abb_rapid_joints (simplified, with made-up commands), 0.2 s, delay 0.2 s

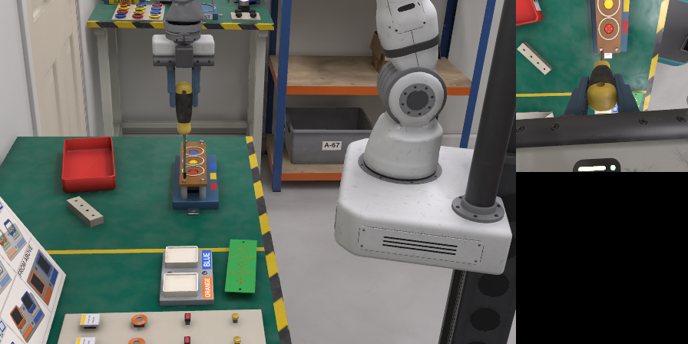R joints -11 11 117 0 52 -98, 482 82 234, 0 0 -100, -95 -32 0, 31. Torso joints 500. Base. Camera 135 1241 691, 15 -88 -45, -98 -19 4
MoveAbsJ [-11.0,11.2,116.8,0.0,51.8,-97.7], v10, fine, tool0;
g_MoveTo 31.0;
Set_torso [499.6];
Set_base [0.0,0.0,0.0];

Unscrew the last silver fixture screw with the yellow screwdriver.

MoveAbsJ [-10.9,11.1,116.8,0.2,51.6,-43.9], v10, fine, tool0;
g_MoveTo 0.0;
